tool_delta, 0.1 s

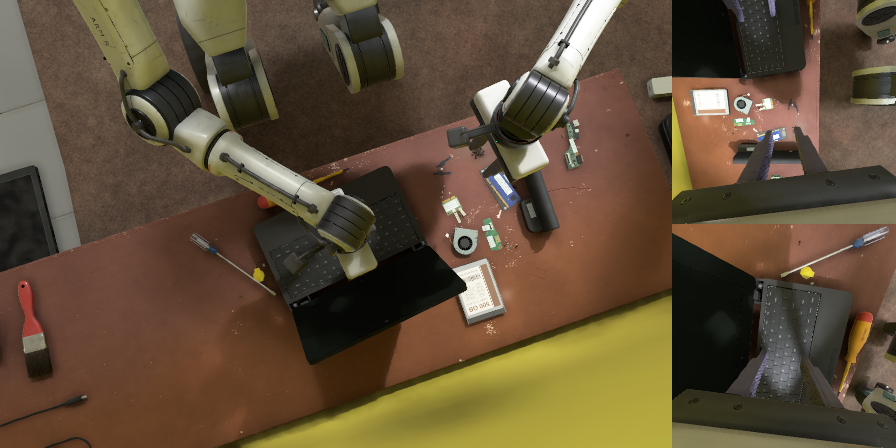R 13 1069 119, 0 100 0, -43 0 90, 60. L 238 972 249, 0 100 0, -42 0 91, 39. Camera 1523, 0 99 14, 100 0 0

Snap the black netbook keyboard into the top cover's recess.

R498507466501499500540 L500500499
